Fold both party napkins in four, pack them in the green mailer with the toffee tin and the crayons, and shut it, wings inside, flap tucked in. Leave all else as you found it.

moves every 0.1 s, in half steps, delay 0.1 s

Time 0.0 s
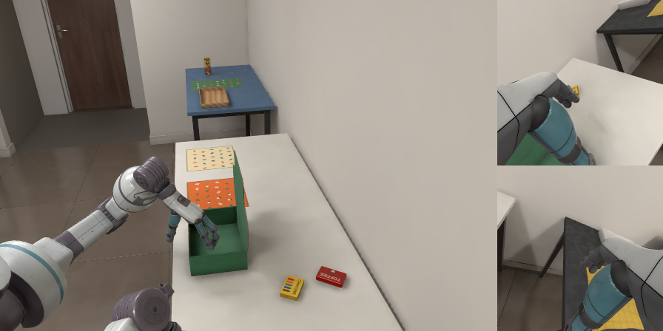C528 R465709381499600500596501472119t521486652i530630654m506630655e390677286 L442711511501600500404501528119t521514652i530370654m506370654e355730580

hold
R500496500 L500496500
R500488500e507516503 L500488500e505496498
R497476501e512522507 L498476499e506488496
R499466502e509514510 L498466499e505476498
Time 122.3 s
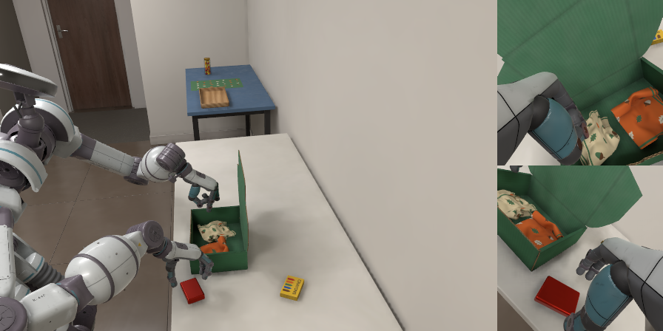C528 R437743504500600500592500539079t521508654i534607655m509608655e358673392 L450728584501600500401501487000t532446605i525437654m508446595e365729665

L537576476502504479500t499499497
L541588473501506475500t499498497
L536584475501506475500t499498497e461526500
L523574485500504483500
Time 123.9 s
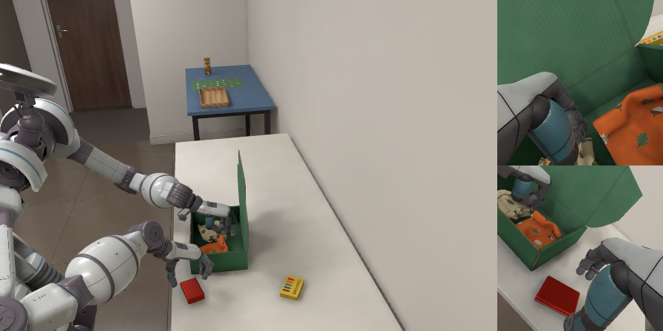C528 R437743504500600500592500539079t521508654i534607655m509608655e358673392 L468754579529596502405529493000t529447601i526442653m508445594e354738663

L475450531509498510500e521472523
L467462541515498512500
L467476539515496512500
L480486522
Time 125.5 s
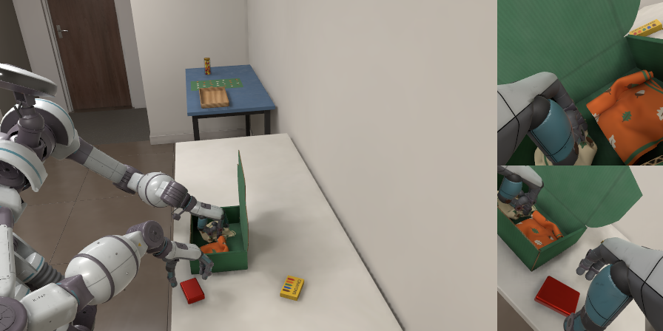C528 R437743504500600500592500539079t521508654i534607655m509608655e358673392 L459759579520598502402520492000t529447601i526442653m508445594e353738664

hold
hold
L500502500
hold
L508504501499500497500
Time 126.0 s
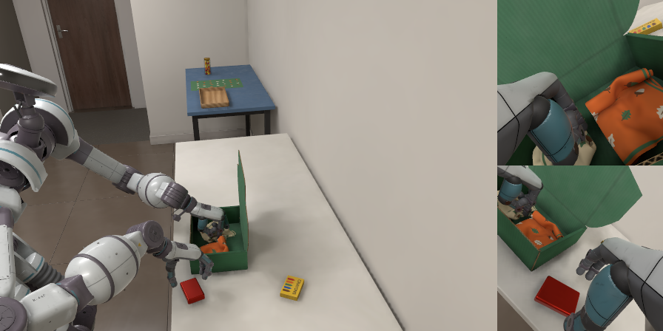C528 R437743504500600500592500539079t521508654i534607655m509608655e358673392 L460759578520598502402520492000t529447601i526442653m508445594e352739664

L516502502500500496500
L521502502500500494500
L523500501500500494500
L522502500500500494500
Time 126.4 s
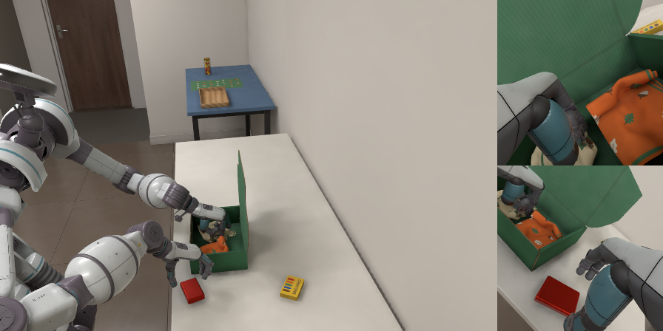C528 R437743504500600500592500539079t521508654i534607655m509608655e358673392 L462760579522597502403522492000t529447601i526442653m508445594e352739664

L522500500500500494500
L522500500500500494500
L521496502500500494500i499497501
L514472503i499498501e516488504
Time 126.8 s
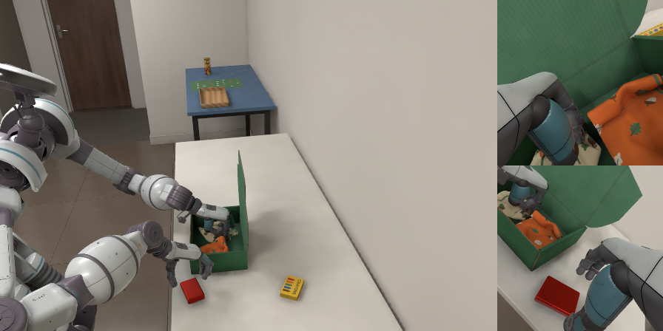C528 R437743504500600500592500539079t521508654i534607655m509608655e358673392 L467760579527596502404527492000t529447601i526442653m508445594e353739662

L501444507500500500500e524480510
L490432515504498506500e525476514
L477442525507498509500i500501500e519476516
L468454537513496511500e513474522
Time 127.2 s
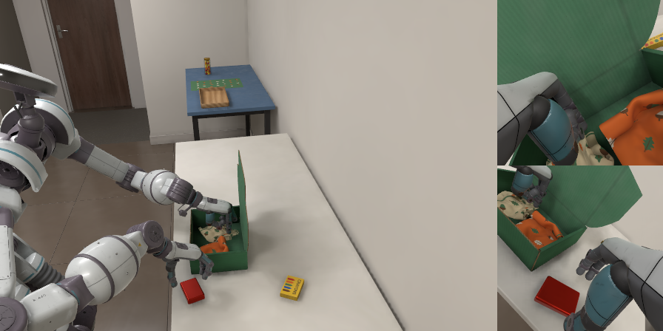C528 R437743504500600500592500539079t521508654i534607655m509608655e358673392 L468751580527596503404527492000t529445600i526440654m508445594e357736664

L462470541515496512500
L474484528512498509500
hold
hold
